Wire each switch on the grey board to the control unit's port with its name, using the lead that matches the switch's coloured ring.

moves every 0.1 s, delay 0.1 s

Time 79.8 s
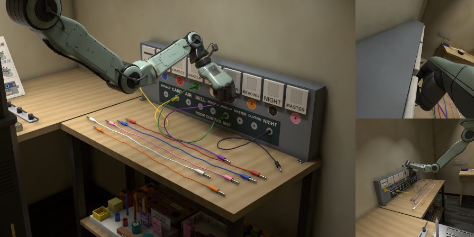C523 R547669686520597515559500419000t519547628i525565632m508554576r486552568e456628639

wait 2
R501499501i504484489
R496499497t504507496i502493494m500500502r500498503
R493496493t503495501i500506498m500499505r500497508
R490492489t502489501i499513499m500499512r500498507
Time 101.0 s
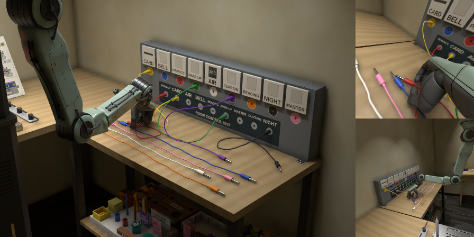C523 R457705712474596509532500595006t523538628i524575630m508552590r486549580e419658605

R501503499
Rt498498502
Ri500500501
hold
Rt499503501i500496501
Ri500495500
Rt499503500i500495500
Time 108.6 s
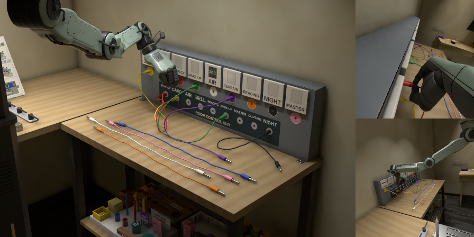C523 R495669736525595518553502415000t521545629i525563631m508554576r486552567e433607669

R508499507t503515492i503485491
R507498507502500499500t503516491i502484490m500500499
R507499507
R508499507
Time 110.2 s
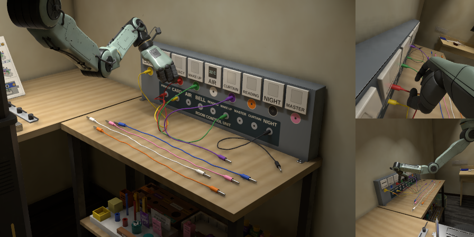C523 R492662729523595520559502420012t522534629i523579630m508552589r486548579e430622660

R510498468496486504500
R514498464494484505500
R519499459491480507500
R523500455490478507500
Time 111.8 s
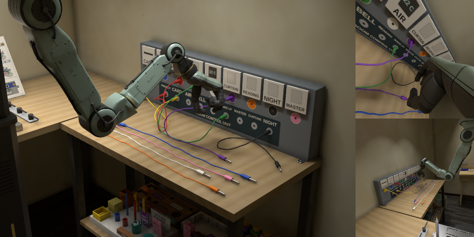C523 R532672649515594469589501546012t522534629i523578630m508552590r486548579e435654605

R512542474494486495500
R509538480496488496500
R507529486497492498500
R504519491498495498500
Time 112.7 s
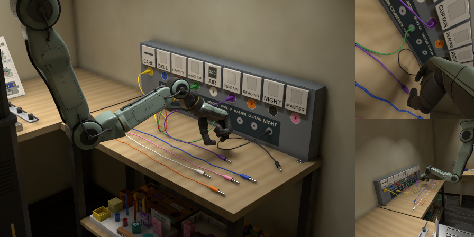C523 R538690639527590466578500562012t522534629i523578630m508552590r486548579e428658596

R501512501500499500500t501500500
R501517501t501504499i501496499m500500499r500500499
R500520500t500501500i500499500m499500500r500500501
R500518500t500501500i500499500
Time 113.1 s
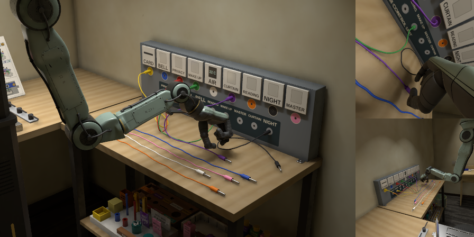C523 R538695639528590466578500563010t523535628i524576630m508552590r486548579e427658596

R500515500t500506498i501494498m500500498r500501498
R500513500t499500500i500499500m501500500r500501500
R500510500t500501500i500499500
R500507500t499498501i499503501m500500501r500499501
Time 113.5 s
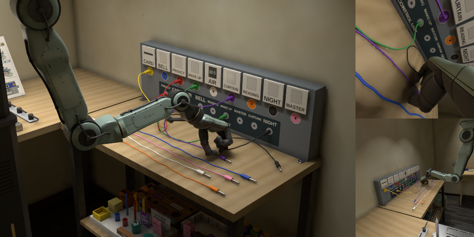C523 R538702639528590466578500563004t523539627i524572629m508552588r486549579e426658595

R500505500t500499501
hold
hold
R500502500i499502501
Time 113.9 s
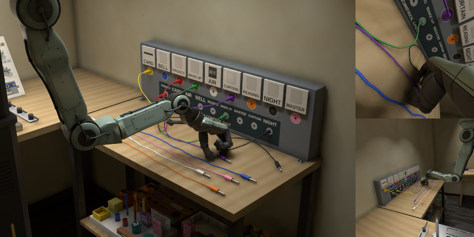C523 R538704639528590466578500563006t522538628i524574629m508552589r486548580e426658595

hold
Rt500502500i500500501
Rt500505500i500497501
Ri500496501
Ri500496501
Rt500503500i500496500
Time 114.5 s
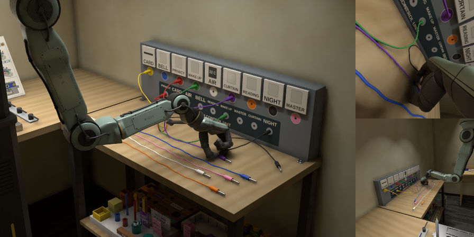C523 R538704639528590467578499563001t522542628i524572630m508552589r486548580e426658595

Ri500496500
Rt500503500i500496501
Rt500503500i500496501
Rt500504500i500496501
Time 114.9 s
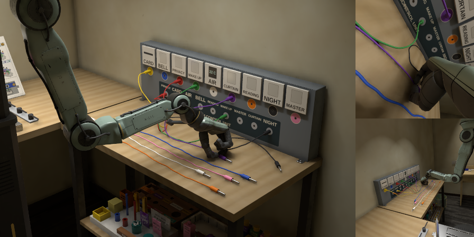C523 R538704639528590467578499563000t522545629i525568630m508552589r486548580e426658595

Rt500500499i500499500
Rt501504497i501496498m500500499r500501499
Rt501508496i501492496m500500496r500500496
Rt502511495i502490495
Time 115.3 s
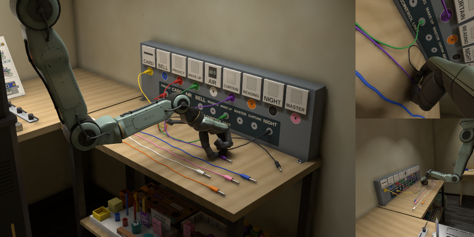C523 R538704639528590467578499563000t522545629i525567630m508552589r486548579e426658595

R499500499m500500496r500500496
R499497499m500500496r500500497
R500491500t501507496i501492496m500500496r500500497
R500486500t501504498i501495498m500500496r500501497
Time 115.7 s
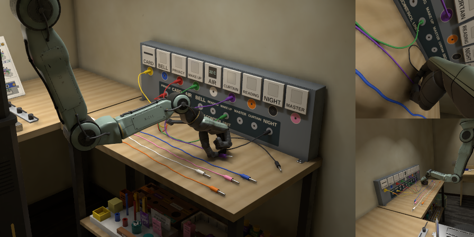C523 R538703639528590466578500563000t522547628i525566630m508552583r486548574e426658595

R500484500t501503498i501496498m500500496r500501497
R500484500m500500496r500501497
R500489500r500501497
Rm500501498
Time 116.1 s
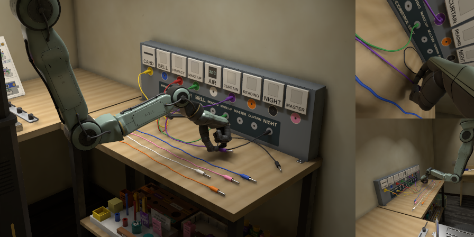C523 R538696639528590466577500563000t522546628i525566631m508552578r486550570e427658596

hold
Rm500501499r500502499
R500499500500499500500
R498495498499493502500
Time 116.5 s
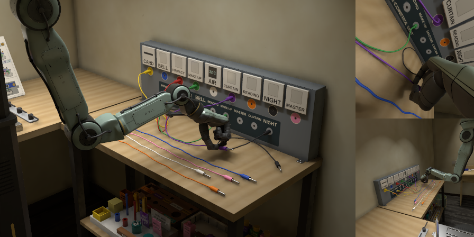C523 R538696639528590466577500564000t522546628i525566630m508554576r486552568e427658596

R496490495498487504500
R495487492498481505500t501505498
R495485492497476506500t501506498i501494497
R496486493496474506500t501507497
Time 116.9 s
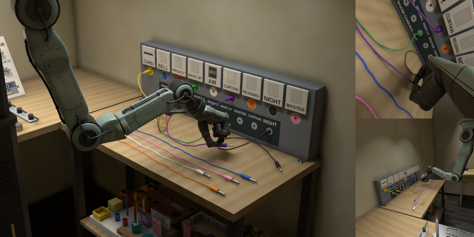C523 R536691637530591470561506579000t522547628i525566631m508554576r486552568e428658594

R498488495495473506500i501493496
R501491497494473506500t501508496i501491495
R503493499494473505500t502509496
R505494502494474505500
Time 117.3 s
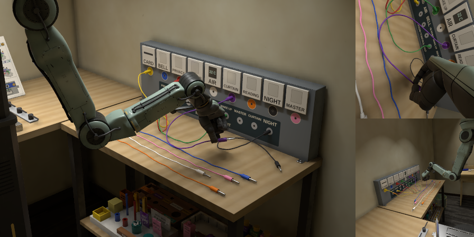C523 R536687635534591476523517596000t522547628i525565631m508554576r486552568e435656594

R509495507494474504500i502491495
R518497516494477503500t502509495
R526499523495482502500
R528502527497489501500
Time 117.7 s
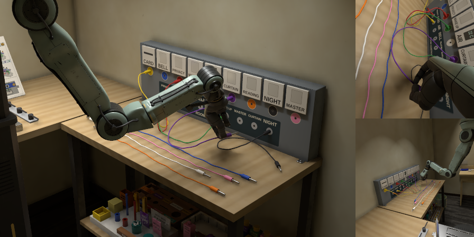C523 R542685640538591481486526596000t522547628i525565631m508554576r486552568e449650597

R526504527499495500500
R524505524
R523505523
R520505520
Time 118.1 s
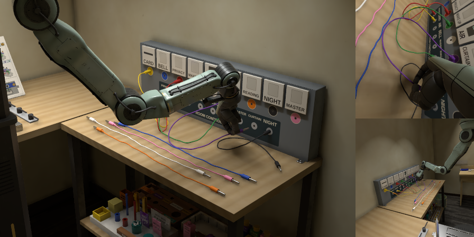C523 R555687653538591482479528594000t522547628i525565631m508554576r486552568e465638606

R516504516
R510503510
R505501505
Rt501508496i501492495
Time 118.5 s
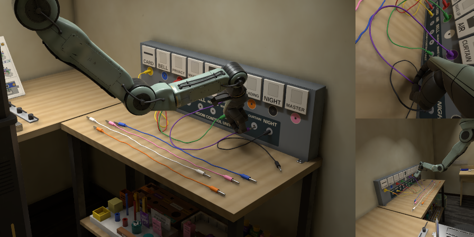C523 R560689658538591482479528594000t522547628i525565631m508554576r486552568e469634609

Rt501505498i501495497
Rt501504499i501496498
Rt501503499
R501500500500498501500i500496498m500500501r500499501
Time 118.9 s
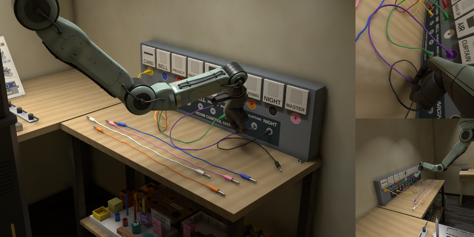C523 R560689658539590482479528594000t522547629i525566631m508554576r486552568e469634609

R501500501499491504500m500500502r500499502
R502500502498484506500
R503501502497482507500t501505498i501495497m500501500r500500499
R503501502497483507500i501494497m500500499r500500499
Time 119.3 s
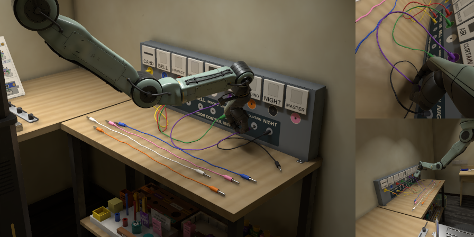C523 R561689659535593487459528587000t522547629i525566631m508554577r486551569e477625611

R503500504498486505500t501506497
R504499505499490503500i501493496
R505499506499494502500t502507497
R506499506t502508496i502492495m500500501
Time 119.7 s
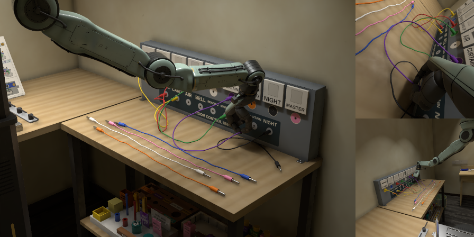C523 R562690660532594490445527579000t522547628i525566631m508554577r486551568e485614614

R505499505r500500501
Rt501505498i501494497
Rt501503499i500496498m500499502r500499502
Rr500499502
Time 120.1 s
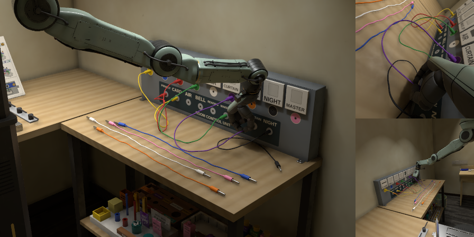C523 R564689662531594490444527578000t522547628i525566631m508554578r486551569e489605617

hold
R501500501502499498500m500500501
R503500503505496494500m500500502r500500501
R505500505507494491500
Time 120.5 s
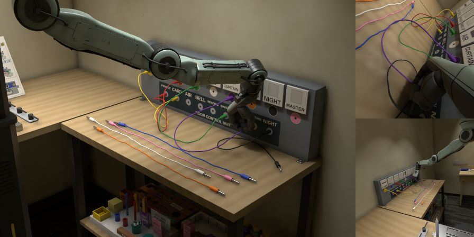C523 R564689663535593494443527577000t522547629i525566631m508553580r486550571e487611615

R506500506507494490500t501504498i501495497r500500501
R506499506506495492500t501505498
R506500506505497495500t501506497i501494496
R507499507504498496500i501493496
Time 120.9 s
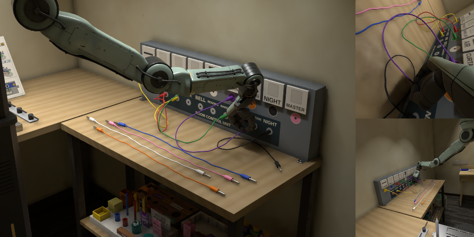C523 R566690665545589505440526575000t523546629i525566631m508553581r486550572e483618613

R508499507503498496500t500507497
R509499508503498496500t500508497i502492496
R509499508503498497500
R508499506502499497500t500509496i502491495
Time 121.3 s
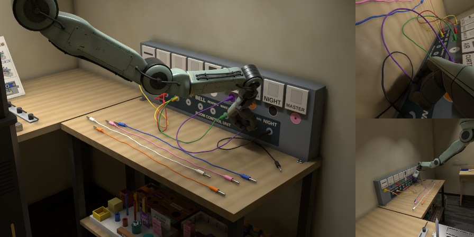C523 R568689667549587510438526574000t524546628i526566631m508553581r486550572e483618612

Ri501491495
R506499505t500510496i501490495
hold
Rt500511495i501489494m500500499r500500499
R503499503t500509496i501491495r501500500
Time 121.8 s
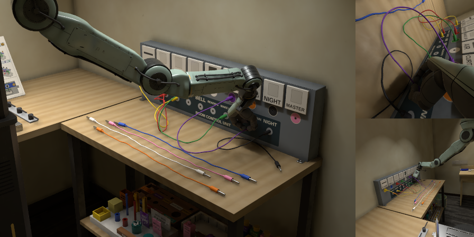C523 R568689667550586511439526574000t524547628i526566631m508553581r486550572e482619612

R499498499t499501498i500499497m500500503r500500502
R495496495t499492500i499509499m500501505r500499506
R491492491t499488502i498512500m500500509
R486488486t500489501i498511501r500499506
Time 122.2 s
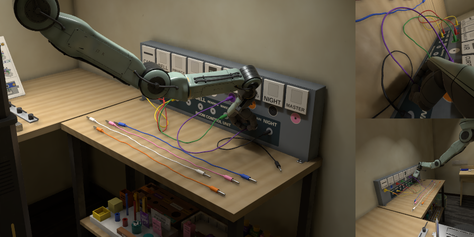C523 R568689666551585511439527574000t522545628i525568629m508553583r486550574e480622611

R482485481i499505500
R479485478t500499500i500501500
R475488475500501501500
R472491471500502501500
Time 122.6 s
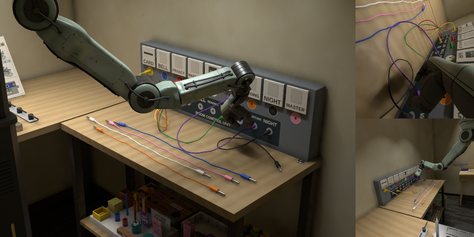C523 R559682657551585511439527575012t522535629i523579630m508553590r486549580e469635604

R475492470500505501500
R487495472501516502500
R500499476502526503500
R512502484503530502500
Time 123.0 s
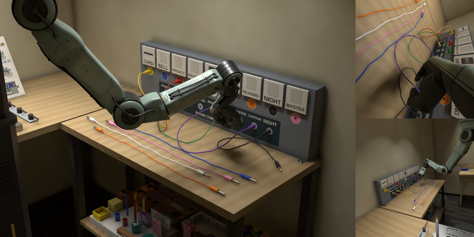C523 R551679646551586506448525582011t522535629i523578631m508553590r486549580e461643599

R519504490503531501500
R521503492503531501500
R521503493504530501500
R521502493504530499500
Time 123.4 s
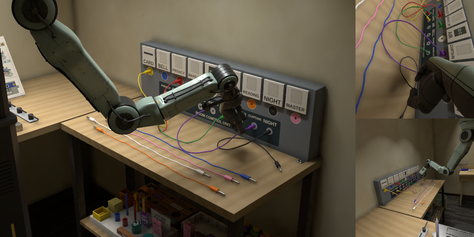C523 R557680639546588487490520598011t522535629i523578631m508553590r486549580e458645597

R521502493503530499500
R521503493503530499500
R522503493503531498500
R521503493503531497500
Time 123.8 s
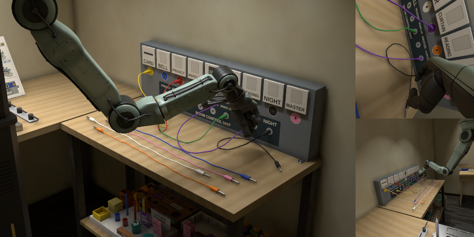C523 R566681635537589473535514593011t522535629i523578631m508553590r486549580e459644599

R521504493503530497500
R521507493502530497500
R521508494502530496500
R521509494502529496500
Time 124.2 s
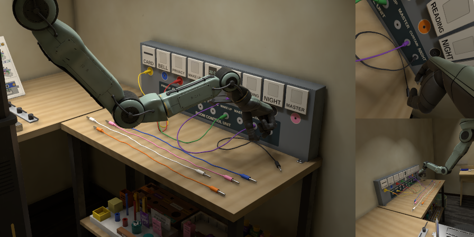C523 R575683631524590462574509567011t522535629i523578631m508553590r486549580e462641603

R520509493501528496500
R518509494501527496500
R516509495501524496500
R512507496500518497500
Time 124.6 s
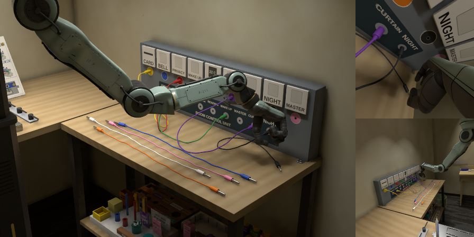C523 R584688628509590458597502525011t522535629i523578631m508553590r486549580e472631610

R508505497499512498500
R504502499499506499500
R502501500
R500500500500500500500
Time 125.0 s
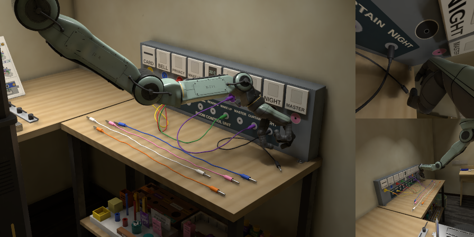C523 R587690627504590456600500510011t522535629i523578631m508553590r486549580e476626613

hold
hold
hold
R500506500t500502500i500498500
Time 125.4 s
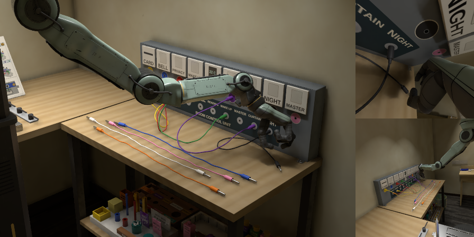C523 R587690627504590456600500510011t522535629i523578631m508553590r486549580e476626612

R500512500t500502499i500498499
R499518501t501507497i501494497m500500497r500500497
R499520501500499499500t500500499i500499500m499500500r500500499
R499519501t501504498i501496499m500500499r500500499
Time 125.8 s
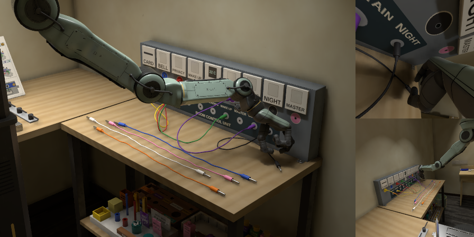C523 R587697627505590456599500510005t523539627i524574629m508553588r486549578e476625613

R500515500t500497502i500501502m500500501r500500502
R500512500t500500501i500498500r500500501
R500510500t499498501i499502501m500500501r500500501
R500508500
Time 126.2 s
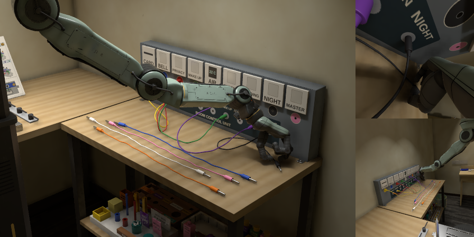C523 R586703627505590456599500510006t523538628i524574630m508552589r486549580e478623614

R500505500
R500503500
hold
hold
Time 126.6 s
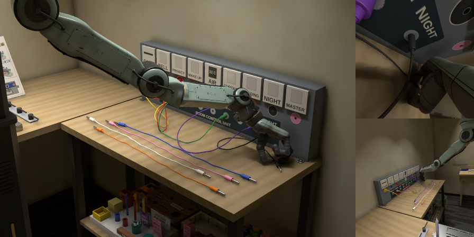C523 R587704627505590456599499511007t522538628i524575630m508552589r486549580e479621614

Rt500502500i500500501
R499502500500500501500t500505500i500496501
hold
Ri500496500
Rt500502500i500495500
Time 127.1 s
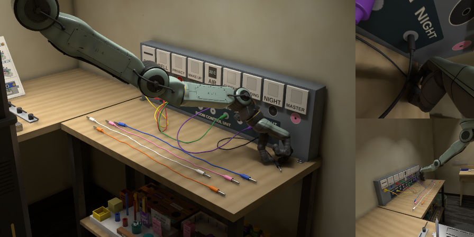C523 R587704627505590456599500511001t522542628i524572630m508552589r486549580e480621614

Rt500502500
Rt500503500i500496501
Rt500503500i500496501
Rt500504500i500496501
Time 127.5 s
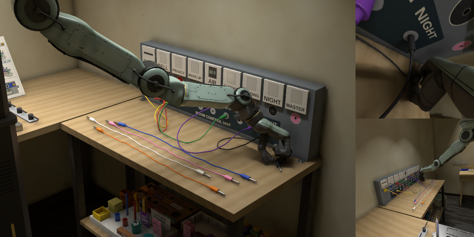C523 R587704627505590456599500511000t522544628i525567630m508552589r486549580e480621614

Rt501500500i500499500
Rt501503498i501497498m500500499r500500499
Rt501507496i501493496m500500496r500500496
Rt501510494i502491495
